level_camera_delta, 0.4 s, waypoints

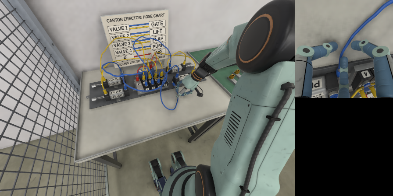R 208 532 441, -33 94 5, -93 -34 11, 32, tips 0 -22 145, 21 12 147, -22 13 147. Base. Head -17 53. Camera 553, 0 80 60, 100 0 0

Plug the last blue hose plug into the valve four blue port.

R496508500500500500502t500496502i501500500m500500500 B500500500
